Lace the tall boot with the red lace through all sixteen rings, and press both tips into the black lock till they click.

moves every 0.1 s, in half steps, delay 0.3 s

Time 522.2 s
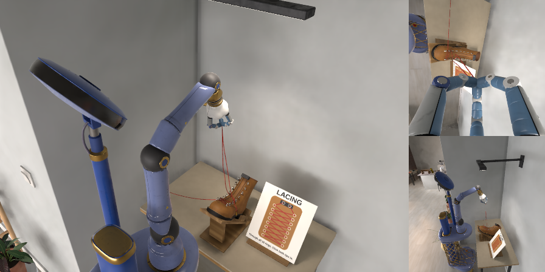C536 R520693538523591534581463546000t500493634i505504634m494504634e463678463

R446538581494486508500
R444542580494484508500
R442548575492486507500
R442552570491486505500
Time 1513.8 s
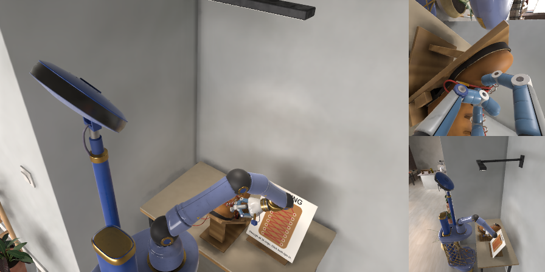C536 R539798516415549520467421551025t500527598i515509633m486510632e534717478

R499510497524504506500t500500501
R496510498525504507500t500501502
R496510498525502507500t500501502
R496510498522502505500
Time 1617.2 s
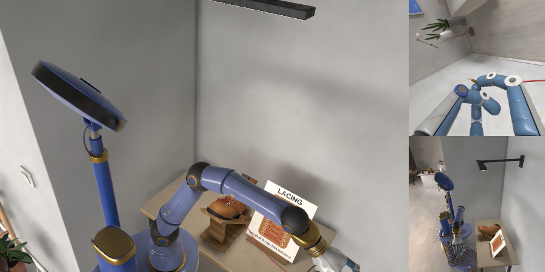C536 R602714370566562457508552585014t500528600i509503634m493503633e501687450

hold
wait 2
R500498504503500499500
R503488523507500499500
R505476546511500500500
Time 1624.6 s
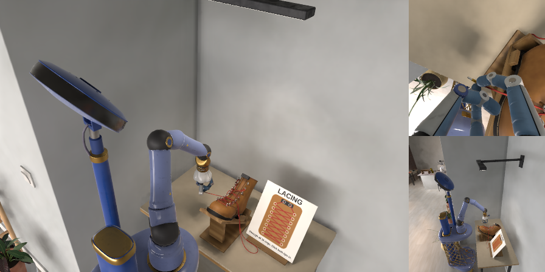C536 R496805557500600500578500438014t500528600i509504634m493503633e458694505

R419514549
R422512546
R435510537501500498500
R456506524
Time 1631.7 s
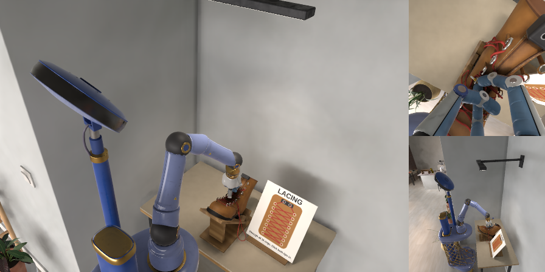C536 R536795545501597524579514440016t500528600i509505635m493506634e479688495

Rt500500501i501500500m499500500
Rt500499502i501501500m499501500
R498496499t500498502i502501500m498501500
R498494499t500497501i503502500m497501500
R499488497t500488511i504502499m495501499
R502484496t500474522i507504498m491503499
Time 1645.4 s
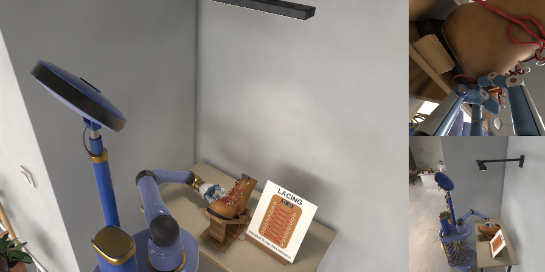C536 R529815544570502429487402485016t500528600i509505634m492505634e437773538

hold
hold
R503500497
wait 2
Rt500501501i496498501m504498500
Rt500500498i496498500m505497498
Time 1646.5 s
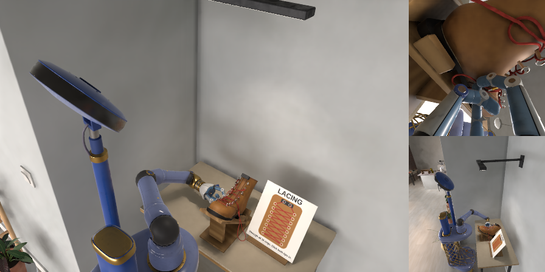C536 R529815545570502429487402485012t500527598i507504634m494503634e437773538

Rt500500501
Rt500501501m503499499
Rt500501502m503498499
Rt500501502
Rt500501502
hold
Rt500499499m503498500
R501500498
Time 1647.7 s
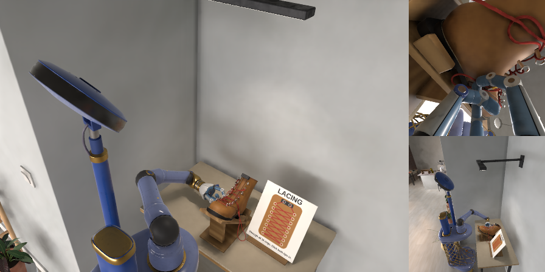C536 R529814545570502429487402485011t500527599i508503635m495502635e437772538

R489500510t500500501
R495500506
Rt500501502
hold
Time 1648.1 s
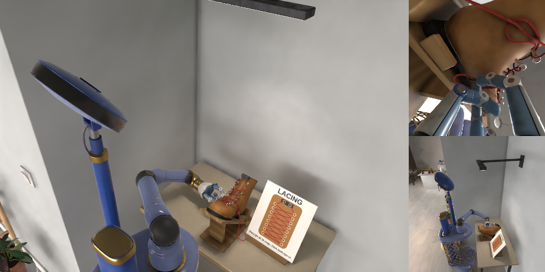C536 R527815547570502429487402485011t500527598i508503635m495502636e437773538

Rt500500498
Rt500499499
R498496499500500504500t500486519i496499497m501501497
R495482502496498518500t500465533i500502496m496504495
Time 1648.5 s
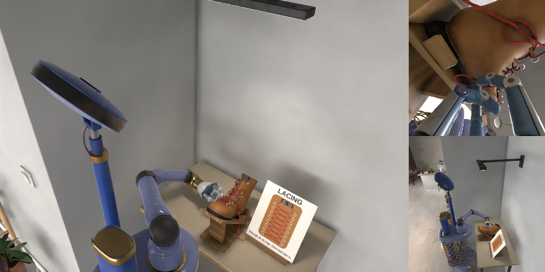C536 R527815547570502429487402485011t500528599i508503636m495502636e437773538

R490470502495494531500t500462530i506506496m490508495
R488464501494494532500t500467517i510507496m488509495
R490468502495496531500i506506498m494506498
R495482502496498518500i503502500m497502501
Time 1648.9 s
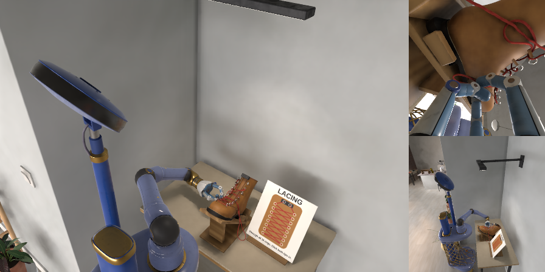C536 R526812548571509430499401486001t500504622i510504633m490504633e435766537

Ri501500502m500499503
R500500500m501499502
hold
Rt500500501
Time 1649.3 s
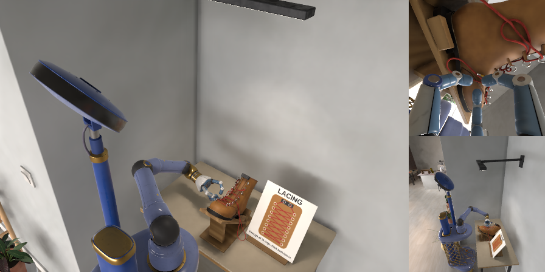C536 R524807548571517431514402489020t500483633i516509632m484510632e434757537

Rt500504504
Rt500506501
Rt500510496
Rt500510495
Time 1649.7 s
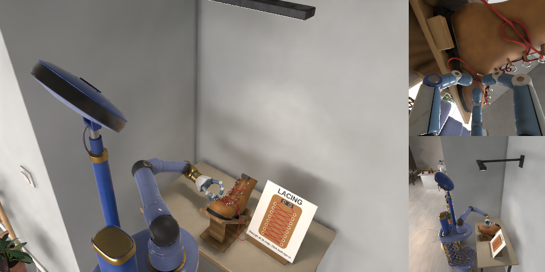C536 R524808548570517431513402489019t500483634i516509633m485509633e434757537

Rt500510495
Rt500510494
Rt500509494
Rt500509494
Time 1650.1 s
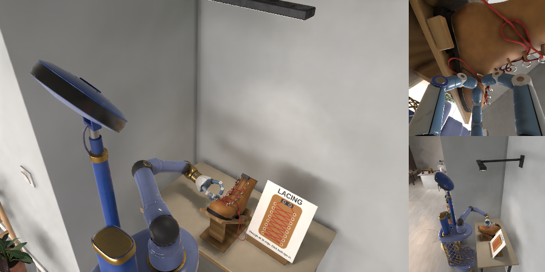C536 R524808548570517431513401489010t500496630i516509633m485509633e434757537

Rt500509493
Rt500508493
Rt500508493
Rt500508492
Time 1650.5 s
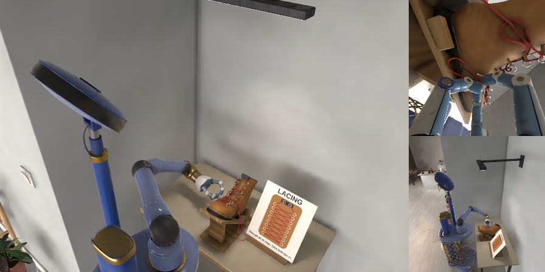C536 R524808548570517431513401489012t500506623i516509633m485509633e434757537

Rt500507492
R505498498502500501500t500507492
R512496492503502503500t500507492
R516496490502502505500t500506492
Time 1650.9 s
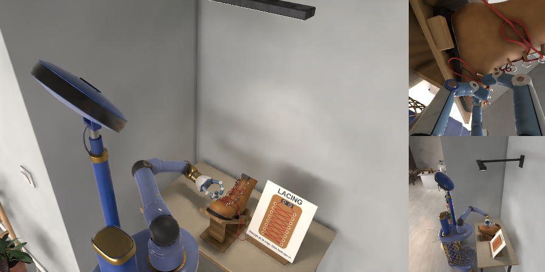C536 R524808548570517431513401489018t500516614i516509633m485509633e434757537

R514496489503502503500t500506492
R510496492501502503500t500505492
hold
Rt500502497
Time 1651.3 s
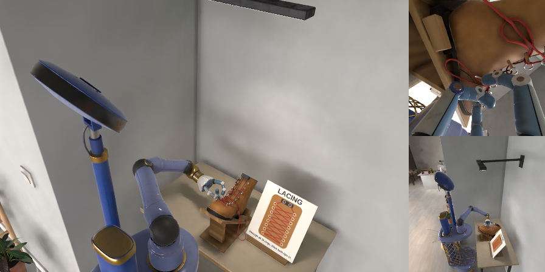C536 R527807546569520431516402487023t500523604i516509633m485509633e436755537

hold
Rt500501501
R504508506
R512522517500498500500
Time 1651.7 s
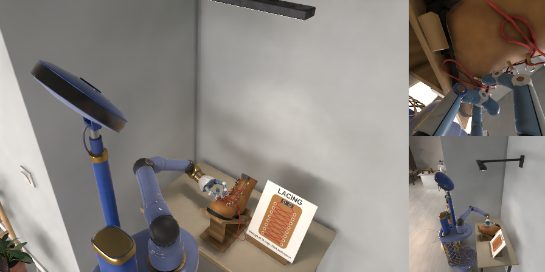C536 R527807546569521430516402487026t500527599i516509633m485509633e436754537

R518534523t500499498
R521536527501498498500t500499499
R519530515t500499499
R520520500502498501500t500500499
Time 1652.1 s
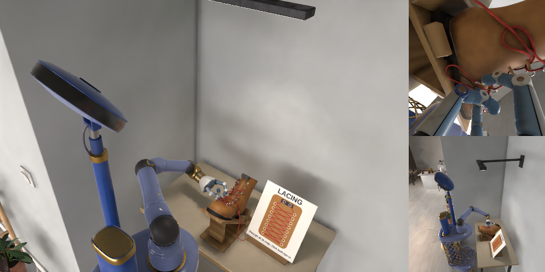C536 R530811549569520431516402487026t500527599i516509633m485509633e440758539

R514508493
hold
R501500498t500500501
hold
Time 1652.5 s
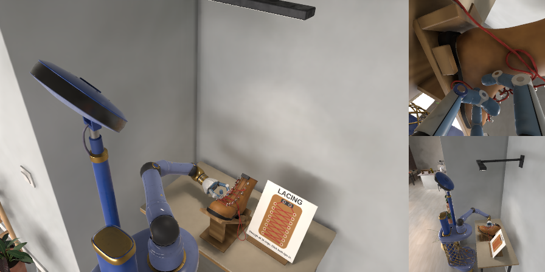C536 R534815550570521431516402487026t500527598i516509633m485509633e443762540

Rt500501502
hold
R501500498t500500499
R503500497t500499499
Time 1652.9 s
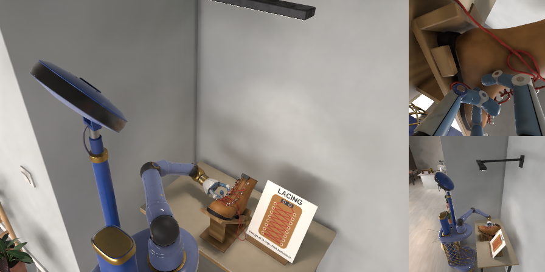C536 R534815550570521432516402487026t500527599i516509633m485509633e443762540

R503500497
R503500497t500499499
R502500496t500500499
R502500496t500501500
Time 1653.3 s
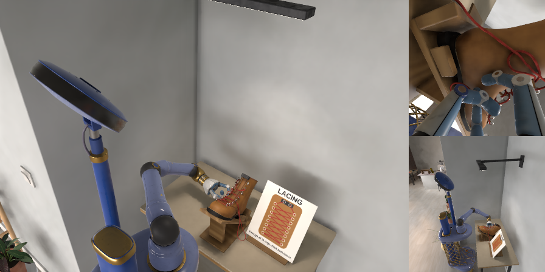C536 R534816549570521432516402487026t500527598i516509633m485509633e443762540

R500500500
Rt500501502
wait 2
Rt500499499
Rt500499499
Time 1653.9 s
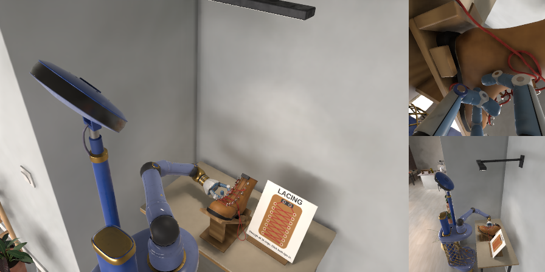C536 R534816549570521432516402487026t500528599i516509633m485509633e443762540

R499500497t500499499
R496500494t500500499
R493498492
R490498489
R491500491t500500501
R495500496
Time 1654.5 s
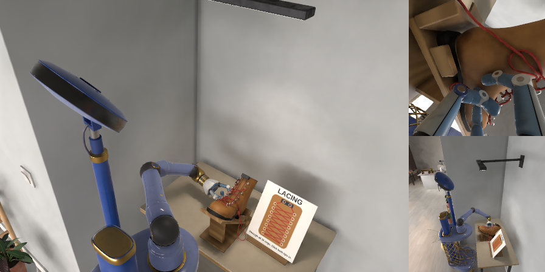C536 R533816549570521432516402487025t500527598i516509633m485509632e442761540

Rt500501502
hold
Rt500500498
R499500497t500499499
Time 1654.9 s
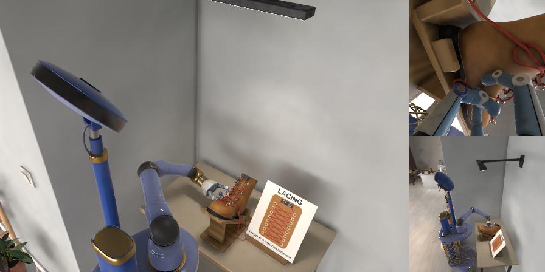C536 R532816547570521432516402487025t500527599i516509633m485509632e440761539

R494498493
R492498490t500499499
R492498490t500500499
R493498490t500501500
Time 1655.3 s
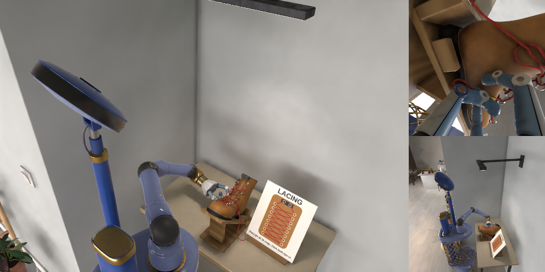C536 R531815546570521432516402487025t500527598i516509633m485508632e440761539

R496498494t500500501
Rt500500502
Rt500500502
hold
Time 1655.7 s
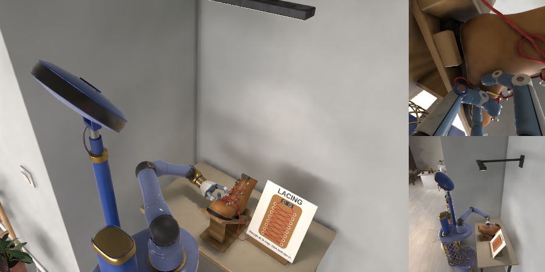C536 R530815545570521432516402487025t500527598i516509633m486508632e438760538

Rt500500498
R501494498t500499499
R502488496t500499499
R504484495t500500499
R504482495
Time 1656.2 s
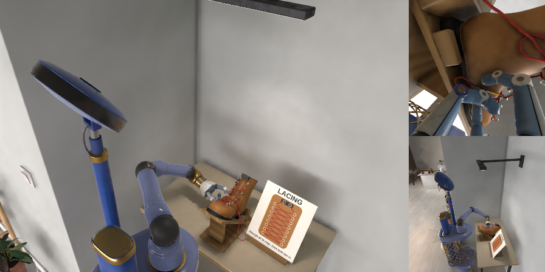C536 R530815545570521432516402487025t500527599i516509633m486508632e438759538

R503488497
Rt500500501
Rt500500502
Rt500501502
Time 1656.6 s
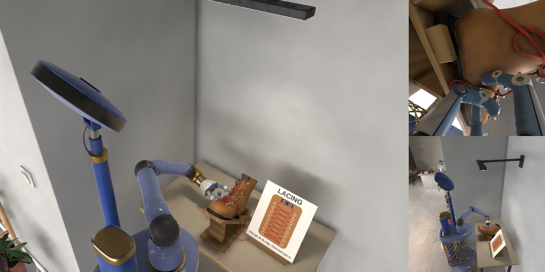C536 R530812545570521432516402487024t500527598i516509633m486507631e437757538

hold
R503496499t500500498
R503490497t500499499
R505486498
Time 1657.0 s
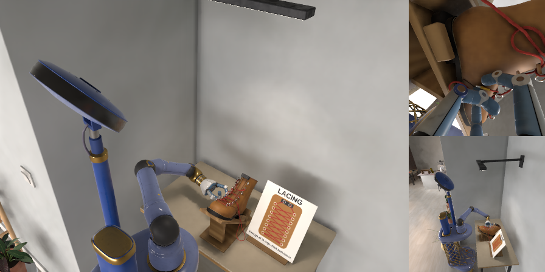C536 R530812545570521431516402487025t500527599i516509633m486507631e437757538

R506484496t500499499
R506486496t500500499
R503490497t500501500
hold
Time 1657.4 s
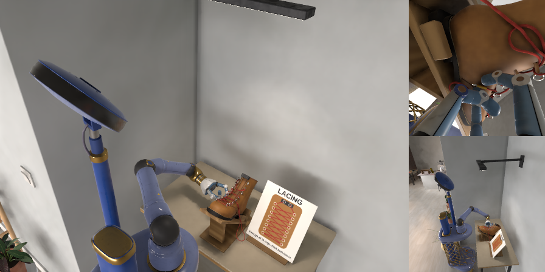C536 R531810545570521432516402487024t500527598i516509633m486506631e437756538

Rt500501502
Rt500500502
hold
R503498497t500499499
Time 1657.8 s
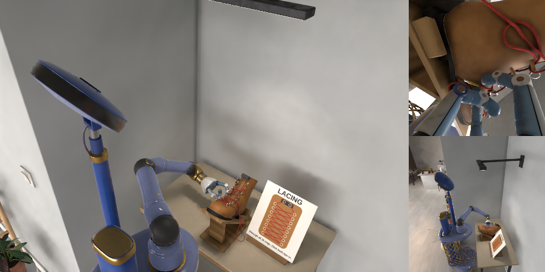C536 R531808544570521431516402487024t500528598i516509633m486506631e437755538

R505492498t500499499
R506486496t500499499
R506484496t500500499
R503486497
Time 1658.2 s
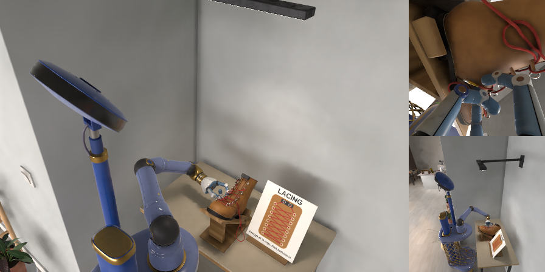C536 R531808544570521431516402487024t500527599i516509633m486507631e437755538

R503492499
Rt500500501
hold
Rt500501502
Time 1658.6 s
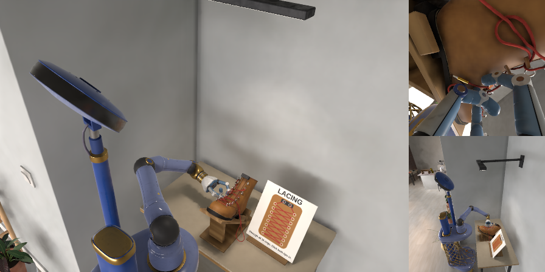C536 R532805544570521432516402487024t500527598i516509633m486508632e437753537

hold
Rt500500498
Rt500499499
Rt500499499
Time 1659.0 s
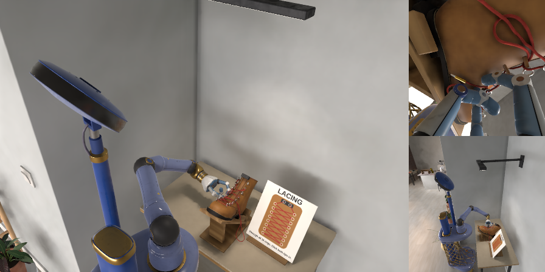C536 R532805544570521432516402487025t500528600i516509633m486508632e437753537

Rt500499499
Rt500500499
hold
Rt500501501
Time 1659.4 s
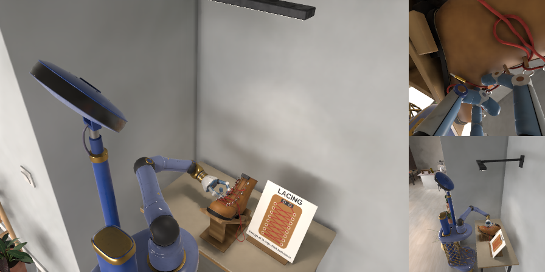C536 R532805544570521432516402487024t500527598i516509633m486508632e437753537

Rt500501502
hold
hold
Rt500499499
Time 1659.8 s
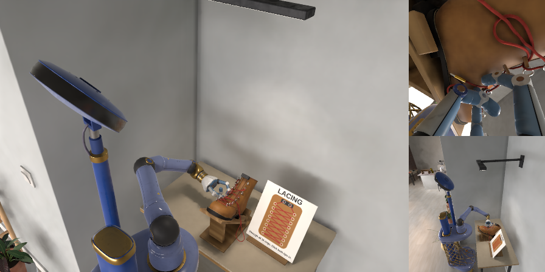C536 R532805544570521432516402487025t500528599i516509633m486508632e437753537

Rt500499499
Rt500499499
Rt500500499
hold
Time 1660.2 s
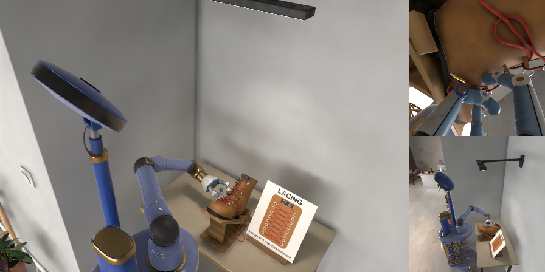C536 R532805544570521432516402487025t500527598i516509633m486508632e437753537

hold
Rt500500501
Rt500500502
hold
hold
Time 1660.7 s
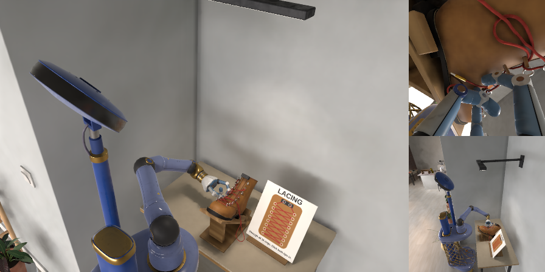C536 R532805544570521432516402487025t500527597i516509633m486508632e437753537

Rt500500498
hold
hold
hold
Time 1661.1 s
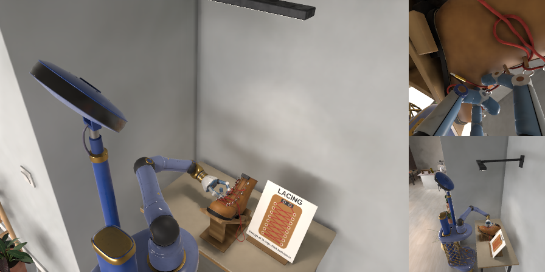C536 R532805544570521432516402487025t500527599i516509633m486508632e437753537

hold
Rt500500501
hold
Rt500500502
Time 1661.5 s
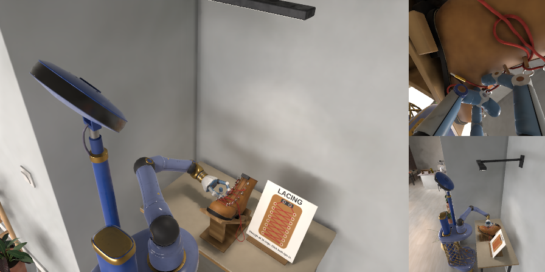C536 R532805544570521432516402487025t500527597i516509633m486508632e437753537

hold
hold
Rt500500498
hold
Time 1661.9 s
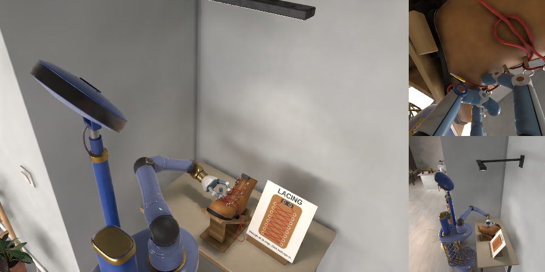C536 R532805544570521432516402487025t500527599i516509633m486508632e437753537

R501502498
R497508497
R495512498
R495514498t500500501
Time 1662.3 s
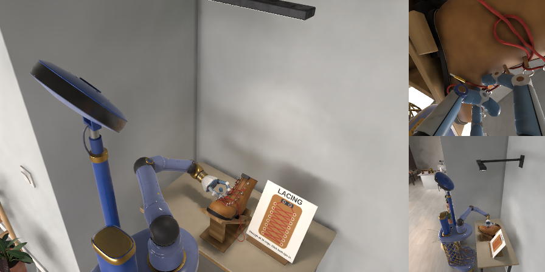C536 R532805544570521432516402487025t500527597i516509633m486508632e437753537

R496510498
R499506497t500500502
Rt500500502
hold
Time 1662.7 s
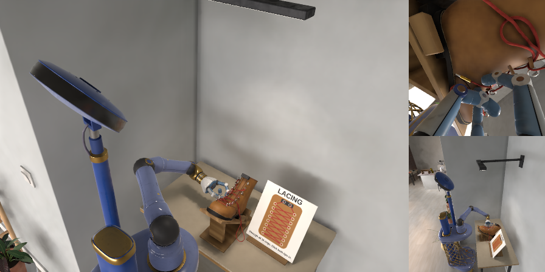C536 R531808544570521432516402487025t500527598i516509633m487510632e436754537

Rt500500498
Rt500499498
R501502498
R499510497
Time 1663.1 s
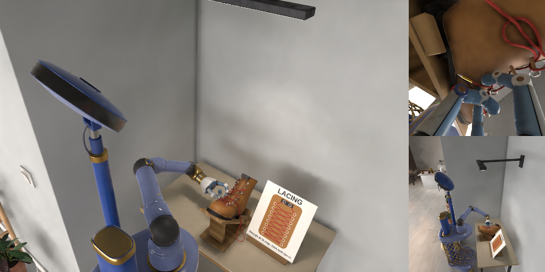C536 R530808544570521432516402487025t500527599i516509633m487510632e436754537

R496518498
R496520500t500501500
R498516499t500501501
R498510499
Rt500501502
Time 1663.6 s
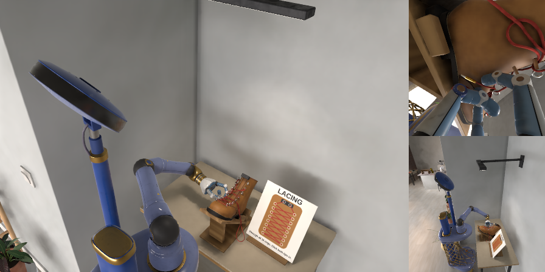C536 R530810544570521431516402487024t500526598i516509633m487509632e436756538

hold
Rt500499499
Rt500499499
Rt500499499
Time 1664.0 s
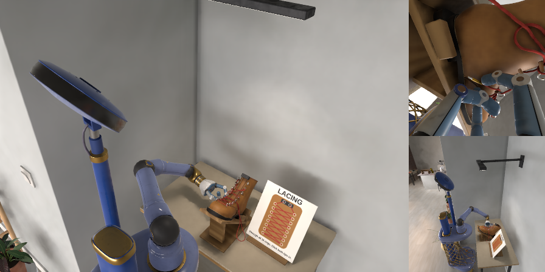C536 R529812544570521432516402487025t500527599i516509633m486509632e436757538

Rt500500499
hold
hold
Rt500500501
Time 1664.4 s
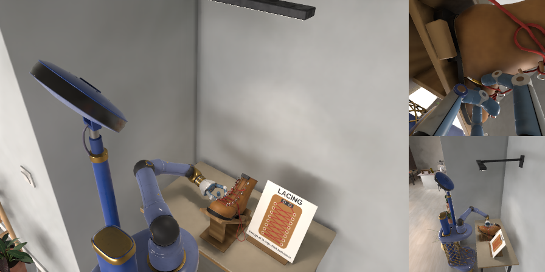C536 R529812544570521432516402487025t500527598i516509633m486509632e436757538

hold
Rt500501502
hold
Rt500500498
Rt500499499
Rt500499499
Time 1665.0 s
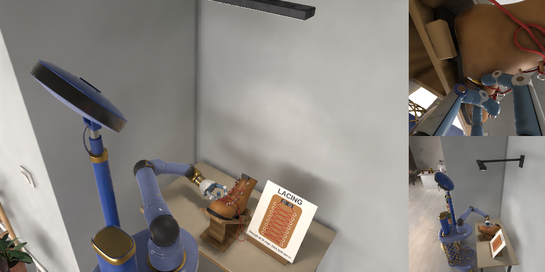C536 R529812544570521432516402487025t500527599i516509633m486509632e436757538

Rt500499499
Rt500500499
Rt500501500
Rt500501501
Rt500501502
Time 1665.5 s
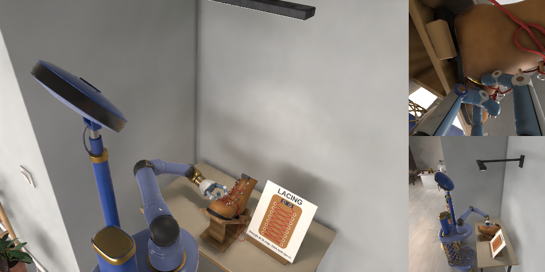C536 R529812544570521432516402487025t500527597i516509633m486509632e436757538

Rt500500502
hold
Rt500499499
hold
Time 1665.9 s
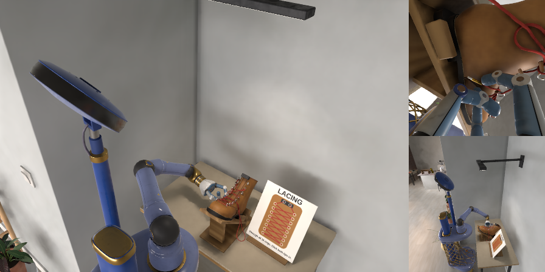C536 R529812544570521432516402487025t500528599i516509633m486509632e436757538

hold
Rt500500499
hold
hold
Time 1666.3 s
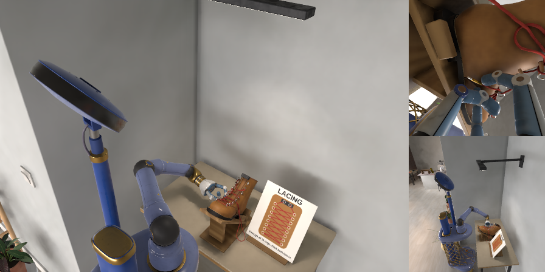C536 R529812544570521432516402487025t500527598i516509633m486509632e436757538

Rt500500501
hold
Rt500501502
hold
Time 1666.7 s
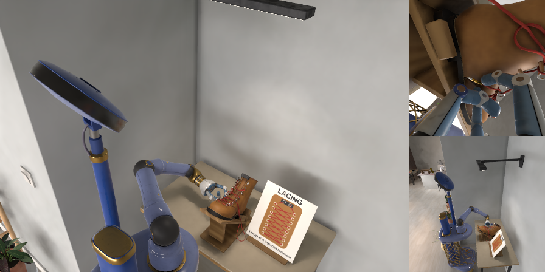C536 R529812544570521432516402487025t500527598i516509633m486509632e436757538

Rt500500499
Rt500499499
hold
R503500499t500499499
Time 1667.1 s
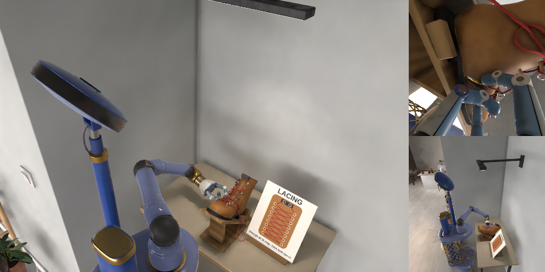C536 R529812544570521432516402487025t500528599i516509633m486509632e436757538

R504502502t500500499
Rt500501500
R504502502
Rt500501501
